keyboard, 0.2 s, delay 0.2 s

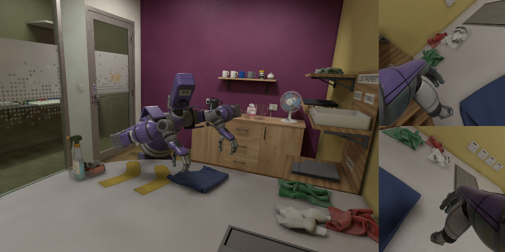R -27 465 1092, -4 100 3, 82 5 -57, 57, tips 15 11 125, 21 83 125, 4 82 125, -13 83 122. L 242 444 1309, 0 100 0, -82 0 58, 56, tips 15 -11 125, 21 -82 126, 4 -83 125, -12 -84 122. Base. Camera 617, 1 22 97, 100 -4 0

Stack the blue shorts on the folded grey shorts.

R> d30 f14 w7 i1 x1 L> a3 f18 s7 i1 j1 x1 thumb 1 -1 0 middle 0 1 0
